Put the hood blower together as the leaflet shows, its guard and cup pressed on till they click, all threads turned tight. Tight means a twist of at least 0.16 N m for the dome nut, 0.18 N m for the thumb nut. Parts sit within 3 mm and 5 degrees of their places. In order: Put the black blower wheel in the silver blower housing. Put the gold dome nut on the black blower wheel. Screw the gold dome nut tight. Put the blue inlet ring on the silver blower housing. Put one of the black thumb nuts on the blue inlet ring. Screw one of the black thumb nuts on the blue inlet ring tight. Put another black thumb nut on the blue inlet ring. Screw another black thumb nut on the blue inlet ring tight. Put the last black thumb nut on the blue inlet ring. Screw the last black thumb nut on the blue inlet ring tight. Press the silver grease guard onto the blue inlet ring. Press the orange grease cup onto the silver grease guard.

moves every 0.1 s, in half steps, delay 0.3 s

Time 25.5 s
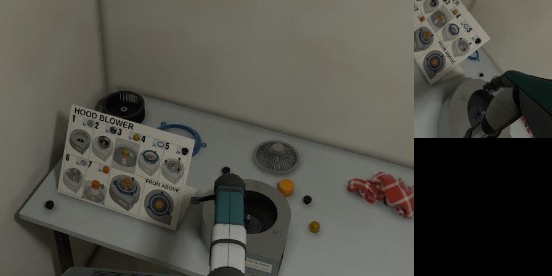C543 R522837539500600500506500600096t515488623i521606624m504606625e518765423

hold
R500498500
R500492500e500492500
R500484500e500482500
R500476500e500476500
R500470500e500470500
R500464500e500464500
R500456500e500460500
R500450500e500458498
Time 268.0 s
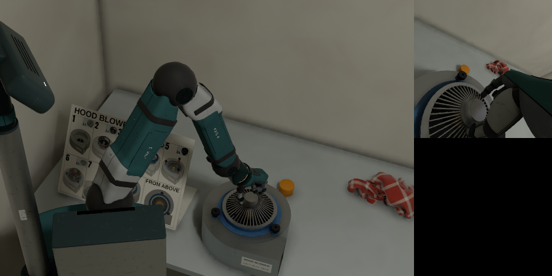C543 R545849561501600500586500551039t514509624i517583626m506543569e489717524

hold
hold
R500474500
R503450504t500494500i500506500
R516446522500498500500
R537458546500494500500
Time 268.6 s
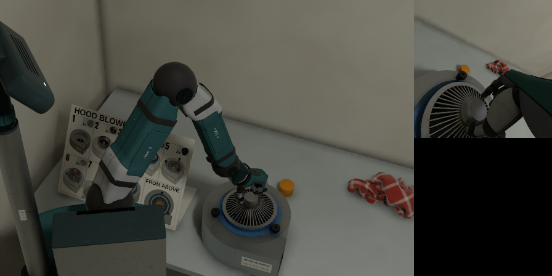C543 R545849561501600500586500551036t515511624i515582626m506543574e489717524

R553480568499492502500
R560498581499492502500
R561514582500492500500
R558528580501494498500
R555544576503494499500
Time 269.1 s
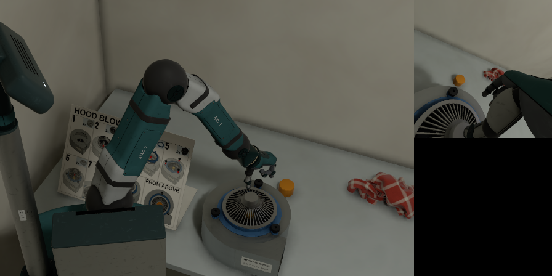C543 R552838570500600499584500554045t515506624i515588626m506543574e485715524

R552554572
R548562568501496498500
R546570562501496498500
R543574556501496498500
R535574550
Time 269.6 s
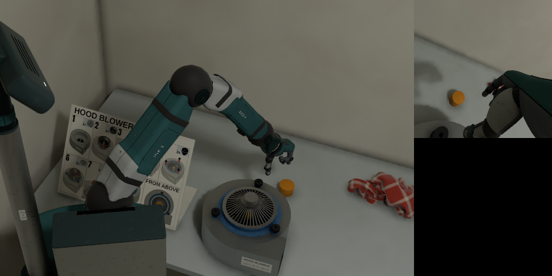C543 R568847591499600499581501558045t515506624i515588626m506543574e499729537

R524564533
R511550517
R503528506
R502508501501500498500
R500500500
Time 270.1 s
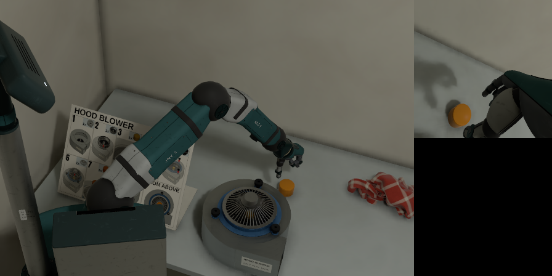C543 R579866605499600499579501561045t515506624i515588626m506543574e510749548

hold
R500504500
R502518501
R502536501
R500546500
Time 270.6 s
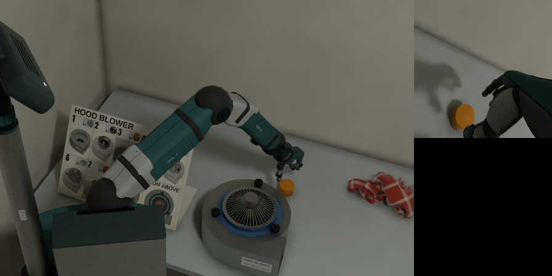C543 R580869606500600500579500561045t515506624i515588626m506543574e512752549

R501546498
R501538498
R500530500
R500524500
R500520500
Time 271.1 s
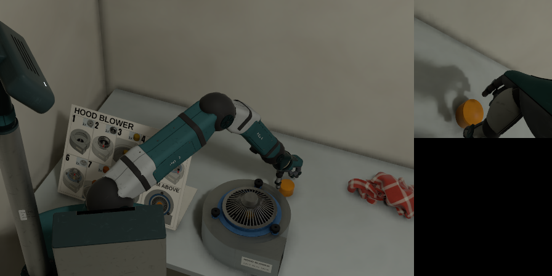C543 R580880606500600500579500561045t515506624i515588626m506543574e514759551

R500512500
hold
hold
Rt500506500i500496500
hold
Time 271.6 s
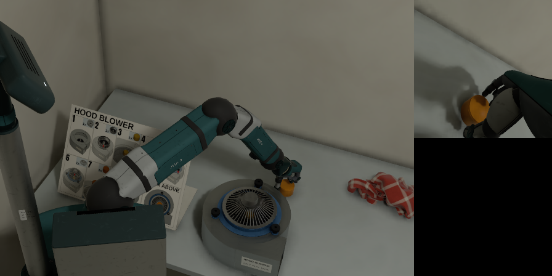C543 R580885606500600500579500561045t515506624i515588626m506543574e515764552

Rt500506500
Rt500505500i500496500
Ri500496500
Rt500503500i500496500
Rt500503500i500496500
Rt500503500i500495500
Rt500504500i500495500
